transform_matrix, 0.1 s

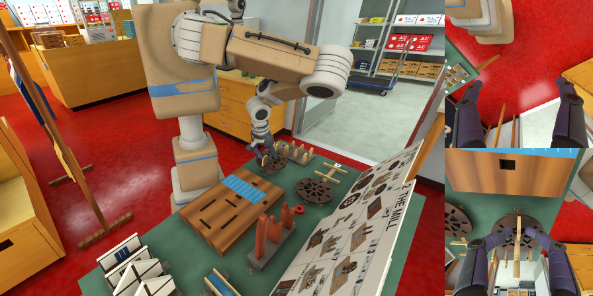R 252 -207 88, 22 13 -97, -51 86 0, 21, tips 0 -19 146, 0 18 147. L 318 316 363, 0 0 -100, -1 100 0, 126, tips 0 75 146, 0 -74 147. Base. Camera -70 -834 597, 20 81 -55, 96 -27 -4
right matrix: -0.834 -0.505 0.221 0.252 -0.488 0.863 0.132 -0.207 -0.257 0.002 -0.966 0.088; gripper: 0.021; thumb: 0.000 -0.019 0.146; index: 0.000 0.018 0.147
left matrix: -1.000 -0.005 0.001 0.318 -0.005 1.000 -0.002 0.316 -0.001 -0.002 -1.000 0.363; gripper: 0.126; thumb: 0.000 0.075 0.146; index: 0.000 -0.074 0.147
base: 0.000 0.000 0.000

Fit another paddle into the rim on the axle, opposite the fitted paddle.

right matrix: -0.834 -0.505 0.221 0.252 -0.488 0.863 0.132 -0.207 -0.257 0.002 -0.966 0.099; gripper: 0.022; index: 0.000 0.019 0.147
